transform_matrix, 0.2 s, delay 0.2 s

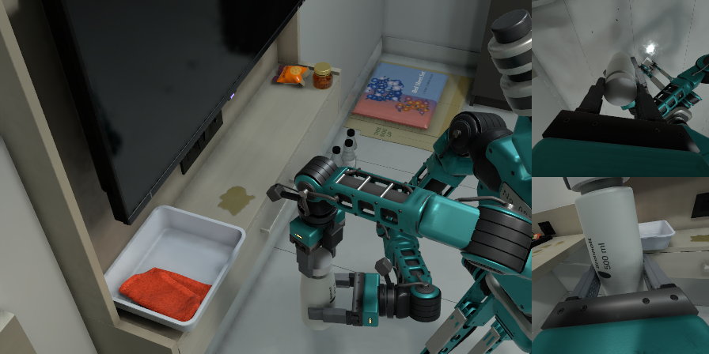R 452 -124 887, 86 -50 -8, -50 -86 1, 70. L 450 -123 1005, 0 0 -100, -92 -40 0, 53. Camera 766 567 1946, -23 -69 -69, -93 36 -5
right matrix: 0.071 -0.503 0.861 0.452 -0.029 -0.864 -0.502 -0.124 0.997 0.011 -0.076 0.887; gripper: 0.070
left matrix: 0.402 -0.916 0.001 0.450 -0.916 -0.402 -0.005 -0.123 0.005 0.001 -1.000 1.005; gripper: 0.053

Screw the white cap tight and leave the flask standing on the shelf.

right matrix: 0.067 -0.441 0.895 0.452 -0.030 -0.898 -0.440 -0.124 0.997 0.002 -0.073 0.884; gripper: 0.055
left matrix: 0.183 -0.983 0.001 0.450 -0.983 -0.183 -0.006 -0.123 0.007 0.000 -1.000 1.005; gripper: 0.045
